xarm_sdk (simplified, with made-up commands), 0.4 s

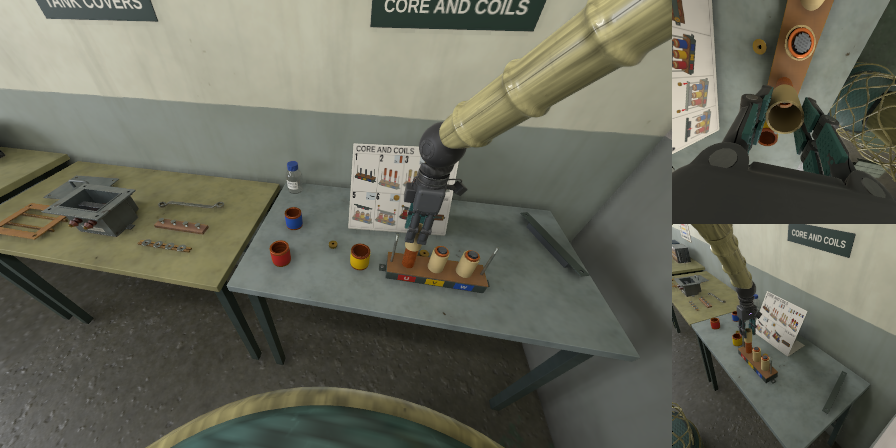R 638 -100 170, -1 1 -100, -100 1 1, 39. Base. Camera 132 14 641, 72 13 -68, 18 -98 0
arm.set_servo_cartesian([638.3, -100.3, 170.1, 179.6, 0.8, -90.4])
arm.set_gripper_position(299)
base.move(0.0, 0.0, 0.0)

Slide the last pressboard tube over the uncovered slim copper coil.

arm.set_servo_cartesian([637.7, -101.1, 134.5, 179.6, 0.8, -90.4])
arm.set_gripper_position(272)
base.move(-0.1, 0.0, 0.0)
